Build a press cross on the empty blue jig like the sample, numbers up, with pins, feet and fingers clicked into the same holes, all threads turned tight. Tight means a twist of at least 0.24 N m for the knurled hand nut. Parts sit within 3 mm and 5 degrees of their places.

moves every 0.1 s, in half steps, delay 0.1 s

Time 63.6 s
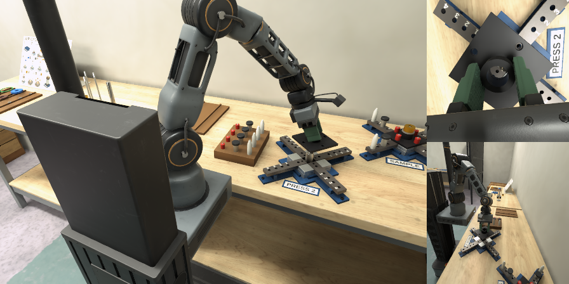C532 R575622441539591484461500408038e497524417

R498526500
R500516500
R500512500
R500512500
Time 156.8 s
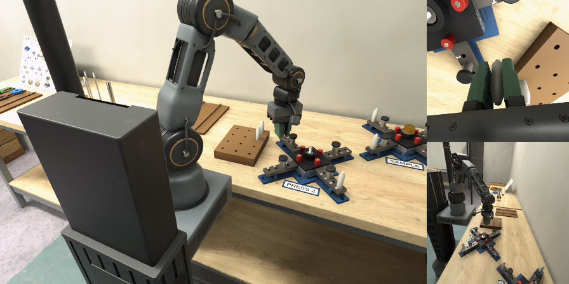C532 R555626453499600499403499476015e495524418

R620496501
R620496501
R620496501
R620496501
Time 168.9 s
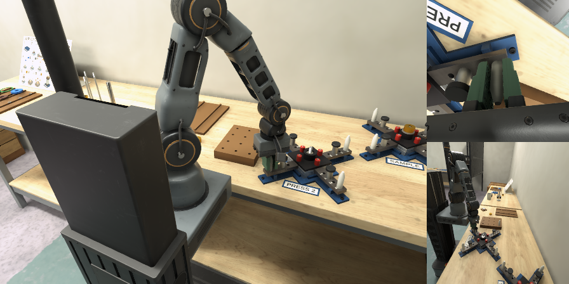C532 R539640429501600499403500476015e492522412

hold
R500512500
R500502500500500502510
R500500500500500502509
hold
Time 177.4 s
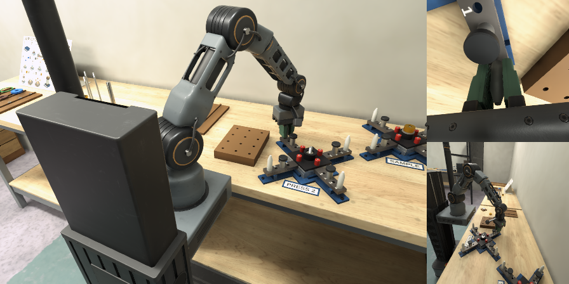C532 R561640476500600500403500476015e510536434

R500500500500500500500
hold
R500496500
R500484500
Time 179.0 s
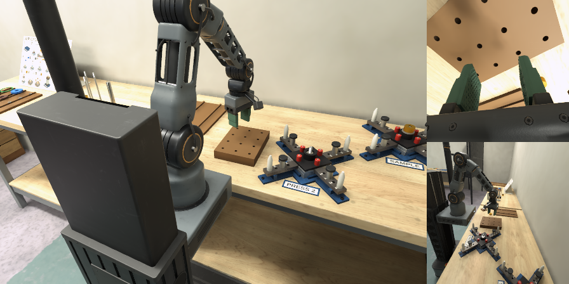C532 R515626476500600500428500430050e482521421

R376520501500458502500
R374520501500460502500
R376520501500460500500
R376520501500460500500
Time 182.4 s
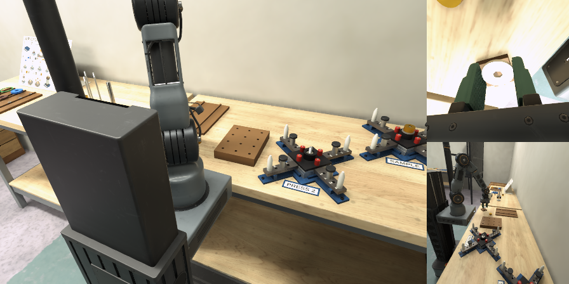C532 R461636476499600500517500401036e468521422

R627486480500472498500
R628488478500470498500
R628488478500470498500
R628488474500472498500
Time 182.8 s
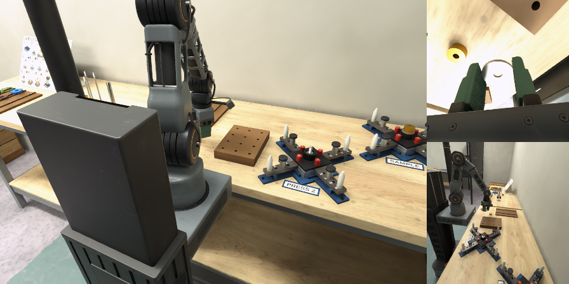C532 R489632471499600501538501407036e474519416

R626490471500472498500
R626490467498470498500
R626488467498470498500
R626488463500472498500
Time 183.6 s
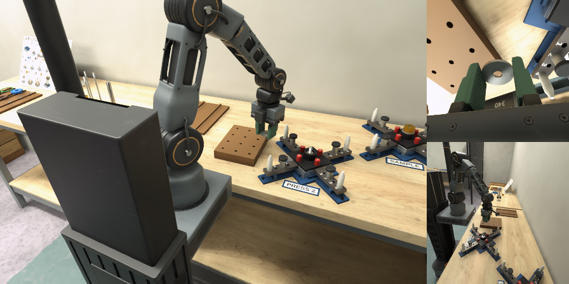C532 R543627455500600501572501431036e488522417

R619492451500472498500
R607496452498476498500
R589500457498478498500
R562506470500484498500
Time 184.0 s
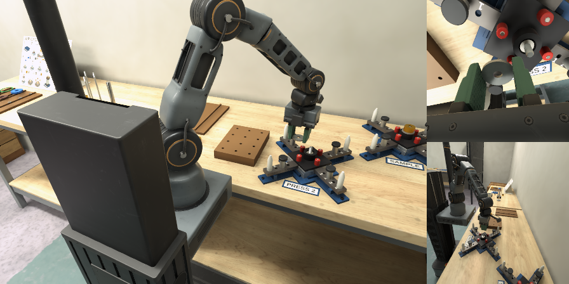C532 R566626445500600501584500446036e501526417

R539512480500490500500
R519514491
R506514498
R500510500
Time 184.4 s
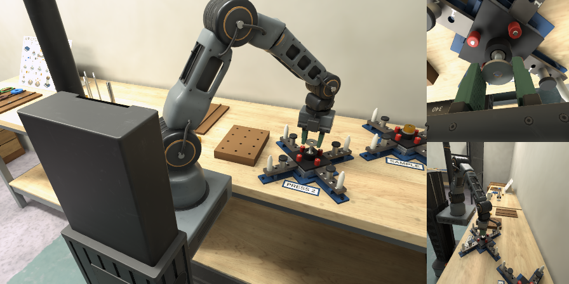C532 R573628441500600501588500452036e507529417

R500508502
R500506500
hold
hold
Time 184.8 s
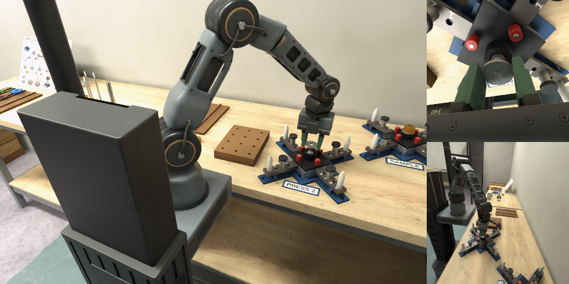C532 R573630441500600500588500452036e508529417

hold
R498504500
R498508500
R500512498
R500516500
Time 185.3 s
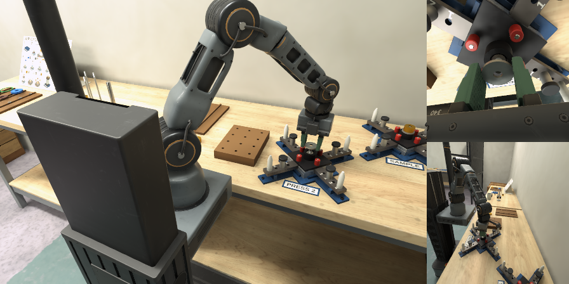C532 R573631441500600500588500452036e509530417

R500520500500500498500
R500520500
R500516500
R500512500
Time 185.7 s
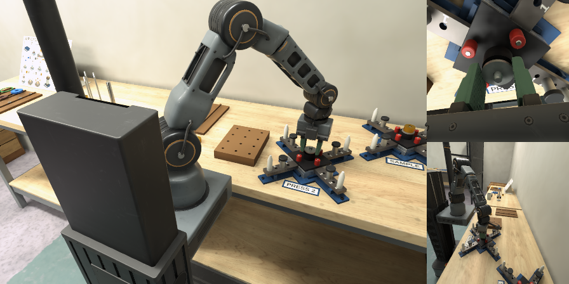C532 R573635441501600500588500452036e510531418

R500508500
hold
hold
R500500500
hold
hold
hold
R500500500500500500510
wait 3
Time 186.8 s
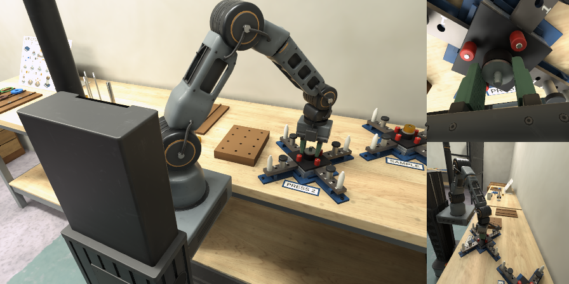C532 R573636441501600500588500452036e511531418

hold
hold
R500498500
R500490500
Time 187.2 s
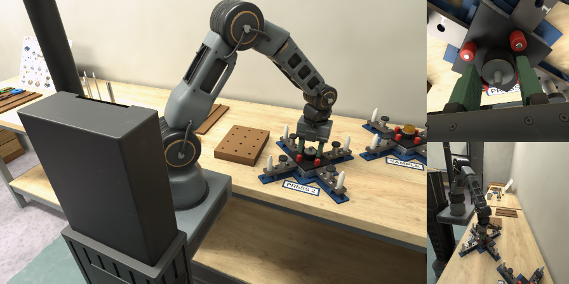C532 R573636441501600500588500452046e511531418

R500478500
R500464500
R486454507500494500497
R446454527500480500500
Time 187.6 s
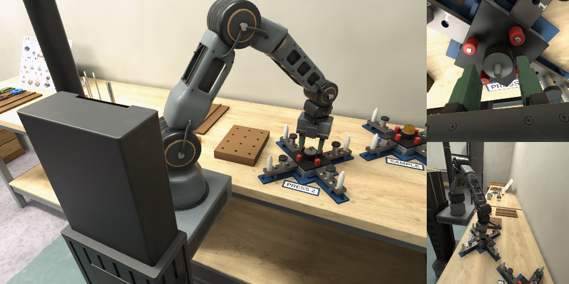C532 R573633441501600500588500452046e509530417

R409464545500470500500
R391486554500466502500
R387506555500466502500
R384518557500464502500
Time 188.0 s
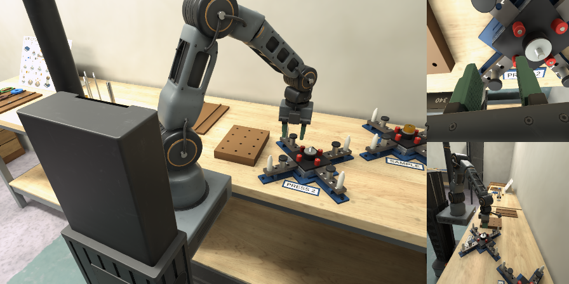C532 R557624449501600500595499469043e496524417

R382520557500464502500
R382522557500464502500
R382522557500466502500
R382520557500466500500
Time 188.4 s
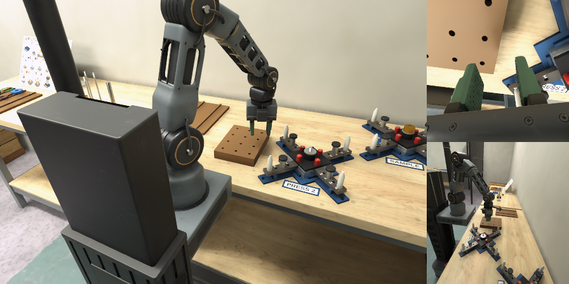C532 R532628462501600500600499496043e486521418

R384520557502464500500
R384522557502464502500
R384524557500466502500
R384528557500466502500
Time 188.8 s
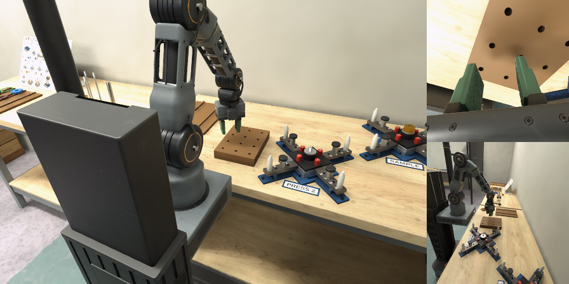C532 R507632474501600500598499522043e480521421

R391532554500466502500
R407538547500470502500
R430540536502476502500
R457536521502482502500
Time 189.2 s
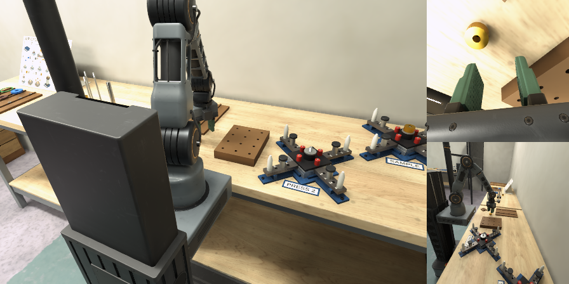C532 R484639486501600499590500544043e475524432

R479528511500490502500
hold
hold
R500500500502500500500
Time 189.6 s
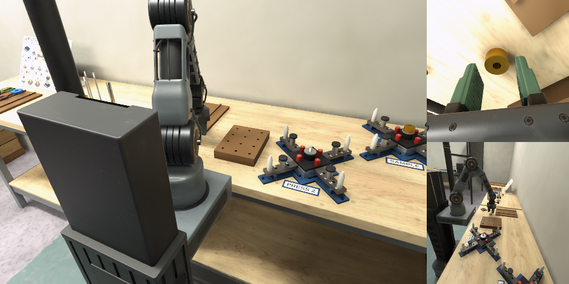C532 R478645489500600499585500552043e474527438

hold
hold
R500514498
R500528498
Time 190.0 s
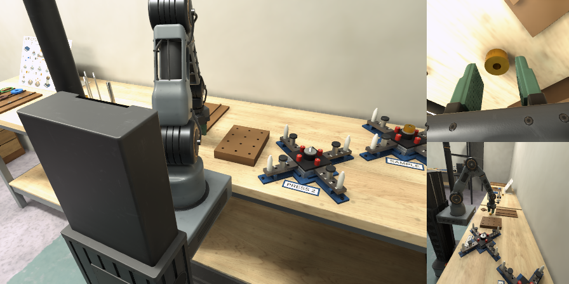C532 R478645489500600500585500552043e474527438

R500532500
R500526500500500500480
R500516500
R500508500
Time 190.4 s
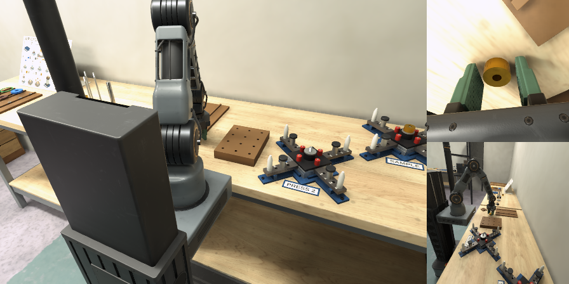C532 R478651489500600500585500552043e474529443

hold
hold
hold
hold
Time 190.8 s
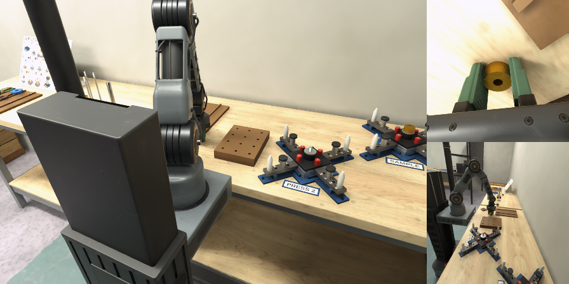C532 R478652489500600500585500552029e474530444

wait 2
R500486500
R504470496500498500500
R529452484500486500500
R562442470500474500500
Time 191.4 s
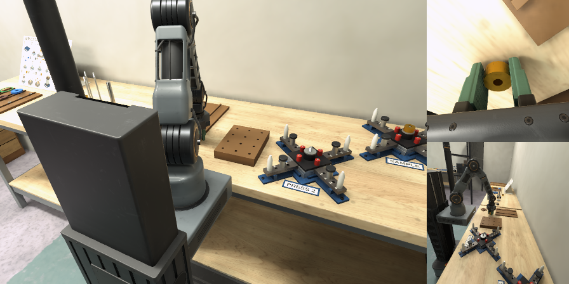C532 R478649489500600500585500553029e474528441

R591446457500468500500
R605460446498466500500
R614470443498464500500
R616476443500464498500
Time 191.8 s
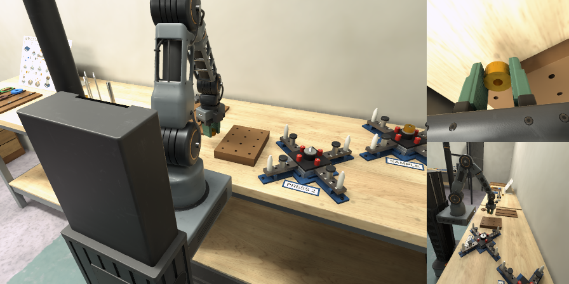C532 R495638480499600500572500570029e479523428

R618478443500464498500
R618478443498462498500
R618478443500462498500
R618480443500464500500
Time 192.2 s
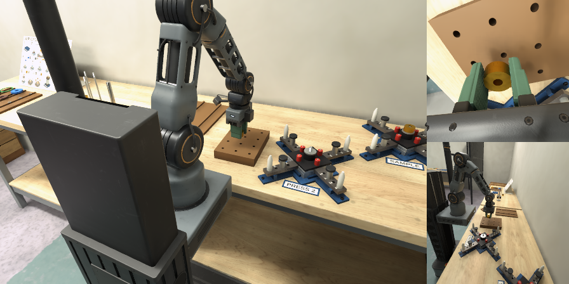C532 R521633467500600500550500587029e484522420

R618480443498464500500
R619480445498464498500
R619480445500464498500
R616482443500464498500
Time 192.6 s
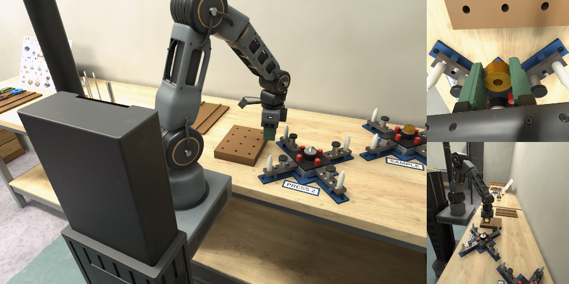C532 R546628455500600500525500597029e492523418

R605486448500468498500
R591492457500472498500
R564500470500480498500
R539508482500486500500
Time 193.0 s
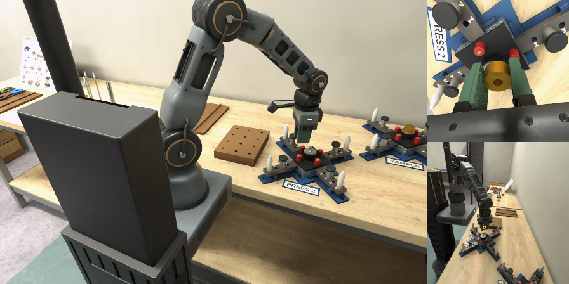C532 R568625443500600500502500600029e503527417

R518512493
R508512498
R500510500
R498508500
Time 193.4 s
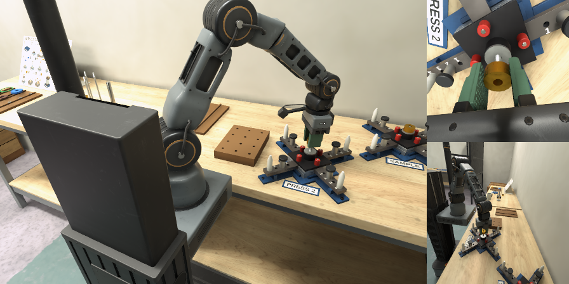C532 R573628441500600500495500600029e507529417

hold
R500502500
hold
hold
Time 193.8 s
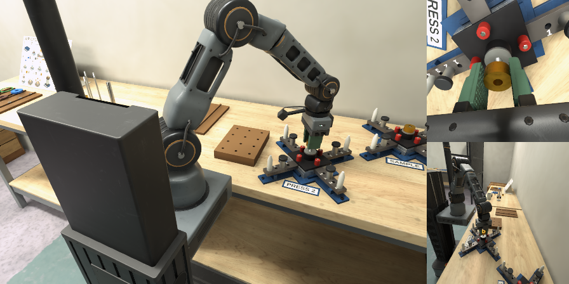C532 R573629441500600500495500600029e508529417

hold
R500508502498500498500
R502518502
R502520500500500498500
R502518500
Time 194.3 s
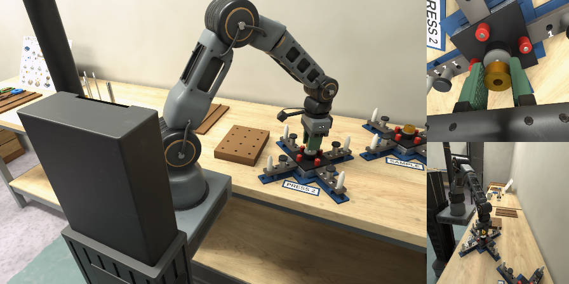C532 R573631441501600499495501600029e509530417

R500512500
hold
hold
R502502500500538500500
